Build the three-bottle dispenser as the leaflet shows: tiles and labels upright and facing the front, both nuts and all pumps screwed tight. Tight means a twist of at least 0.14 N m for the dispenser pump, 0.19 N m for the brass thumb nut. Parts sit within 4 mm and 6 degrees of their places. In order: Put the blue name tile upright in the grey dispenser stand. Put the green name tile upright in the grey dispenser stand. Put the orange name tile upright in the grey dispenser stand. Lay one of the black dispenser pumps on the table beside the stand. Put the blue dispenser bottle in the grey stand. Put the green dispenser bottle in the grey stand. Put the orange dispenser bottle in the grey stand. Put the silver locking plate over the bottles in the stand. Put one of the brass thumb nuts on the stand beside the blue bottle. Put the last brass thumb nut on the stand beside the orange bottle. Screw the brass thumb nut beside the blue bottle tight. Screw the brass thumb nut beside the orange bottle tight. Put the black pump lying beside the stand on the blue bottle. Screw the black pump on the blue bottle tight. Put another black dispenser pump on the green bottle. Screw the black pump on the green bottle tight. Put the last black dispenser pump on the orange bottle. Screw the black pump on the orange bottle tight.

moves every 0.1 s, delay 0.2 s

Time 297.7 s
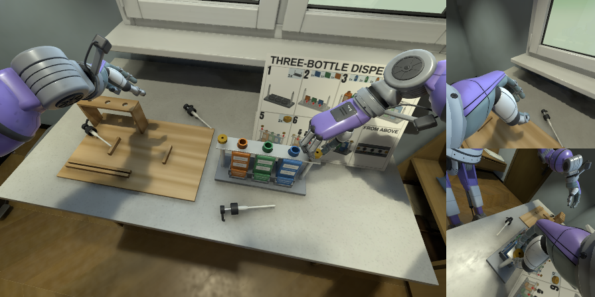C554 R563603324501600500400501496017t515530624i524563625m506562625r490541557e618533270 L449582358546578542568500426034t515478625i524429625m507429625r490460566e391551265 E503554

R500500499501537500500
R500500499501535500500i498492498r500501499
R500500499500534500500
R500501499500533500500
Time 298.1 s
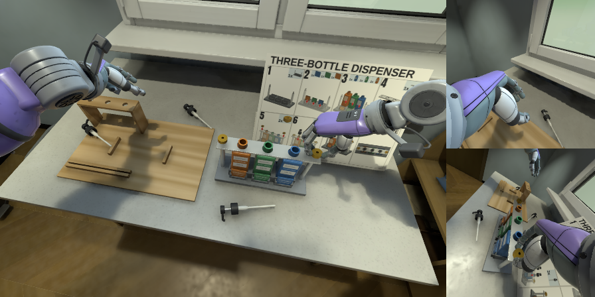C554 R563603324501600500416500555017t515531624i524563625m506562625r490542556e625529258 L449582358546578542568500426034t515478625i524429625m507429625r490460566e391551265 E503554

R500501499500534500500
R500501499500536500500
R500501499501540499500
R500500500501545499500
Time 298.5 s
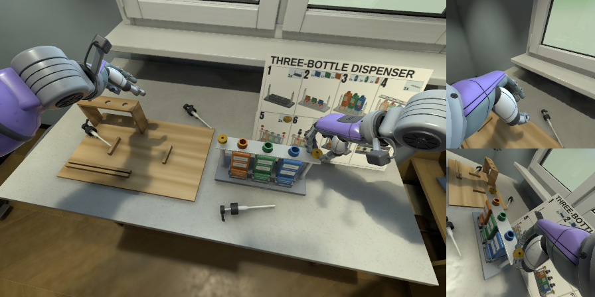C554 R563603324500600500452500588017t515531624i524563626m506562625r490543556e626530254 L449582358546578542568500426034t515478625i524429625m507429625r490460566e391552265 E503554

R500500500500549499500t501511497i499491497
R500500500500552499500e479511539
R500500500500553499500
R500500500500553499500
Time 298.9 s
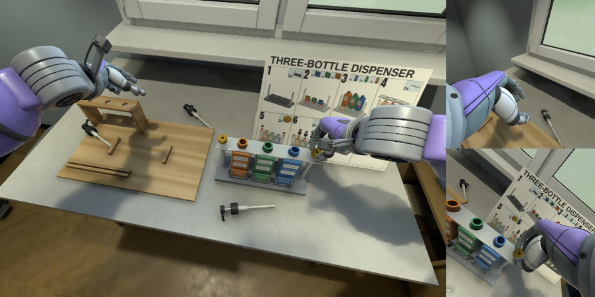C554 R563603324500600500519500598017t516530624i524563625m506562625r490543556e623535261 L449582358546578542568500426034t515478625i524429625m507429625r490460566e391552265 E503554

R500500500500555499500e465515541
R500501500499554499500e464507538
R500501500499552499500e466493535
R500500500499548498500t501513496i498493498e470483530
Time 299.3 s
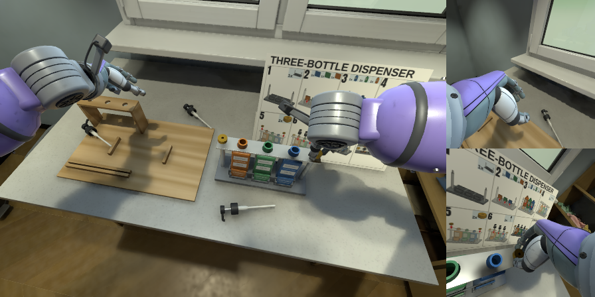C554 R563603324499600501583500556017t515530624i524562625m506561625r490543556e611540278 L449582358546578542568500426034t515478625i524429625m507429625r490460566e391552265 E503554

R500500500499539498500e476480522
R500500500499528499500e483483515
R500500499500514500500
hold
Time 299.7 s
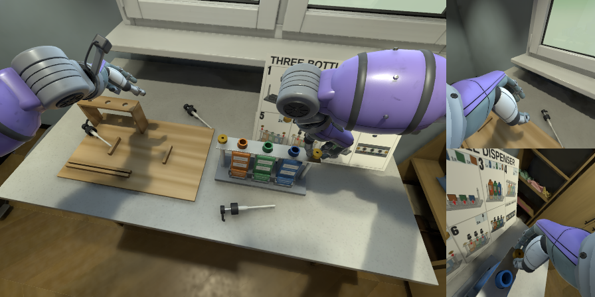C554 R563604324501600500600499495017t514529624i524562625m506561625r490543556e599536290 L449582358546578542568500426034t515478625i524429625m507429625r490460566e391552265 E503554

hold
R500500500
Rt501507498i499496499m500498499
R500500500500498500500t500501500i500499500m500499500e499494501
R500500500500497500500t500499500i500501500m500501500e499491501
